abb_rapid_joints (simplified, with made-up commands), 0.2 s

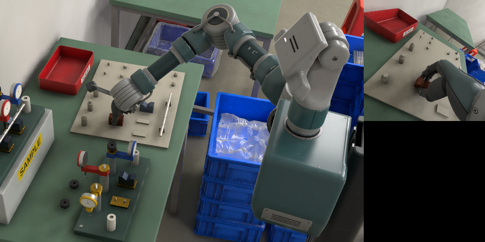R joints 95 46 -125 94 -124 78 -35, 581 -309 29, 18 3 -98, 16 -99 0, 18, tips 15 30 124, 24 63 126, 6 63 125, -10 42 56, -22 42 51. Torso joints 717. Base. Camera 115 884 1183, 16 -73 -67, -95 -29 10
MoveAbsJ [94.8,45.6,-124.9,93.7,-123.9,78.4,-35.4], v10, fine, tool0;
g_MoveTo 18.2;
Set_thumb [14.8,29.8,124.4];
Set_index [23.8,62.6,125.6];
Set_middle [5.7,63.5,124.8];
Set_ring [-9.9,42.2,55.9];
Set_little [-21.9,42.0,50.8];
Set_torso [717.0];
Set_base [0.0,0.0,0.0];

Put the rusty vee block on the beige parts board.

MoveAbsJ [94.8,45.6,-124.9,93.7,-123.8,78.4,-35.5], v10, fine, tool0;
g_MoveTo 21.6;
Set_thumb [14.8,28.3,124.5];
Set_index [23.9,64.9,125.7];
Set_middle [5.7,66.2,124.9];
Set_ring [-10.0,42.4,55.8];
Set_little [-21.4,41.5,51.1];
Set_base [0.2,0.0,0.0];
